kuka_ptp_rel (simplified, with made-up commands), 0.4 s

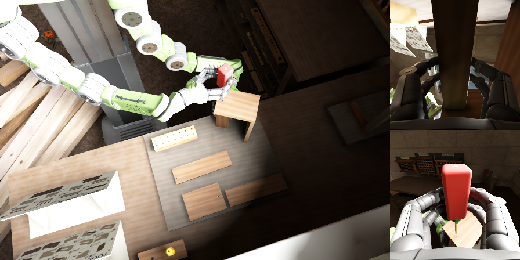R joints -49 23 43 46 88 -75 50, 361 443 1260, -27 95 -16, 96 27 1, 35, tips 19 -24 145, 18 27 146, -18 27 146, -18 -24 145. L joints 80 12 10 47 135 -140 -150, 364 466 955, 86 -51 -2, 51 86 2, 53, tips 19 33 146, 18 -35 146, -18 -34 146, -18 34 146. Torso joints 827. Base. Camera 901 188 2208, -37 10 -92, 30 95 -2

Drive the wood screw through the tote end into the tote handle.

R: PTP_REL {A1 0.01, A2 -0.01, A3 -1.03, A4 -0.30, A5 0.41, A6 0.59, A7 -1.56}
R: GRIP(20.3)
R: SET_index({index_x 0.5, index_y 0.8, index_z -1.3})
R: SET_middle({middle_x 1.0, middle_y 0.3, middle_z -0.9})
R: SET_ring({ring_x 1.0, ring_y 0.3, ring_z 1.5})
L: PTP_REL {A1 -0.02, A2 0.24, A3 -0.14, A4 -0.22, A5 -0.07, A6 0.06, A7 -0.12}
L: GRIP(38.0)
L: SET_middle({middle_x 0.0, middle_y 0.0, middle_z 1.0})
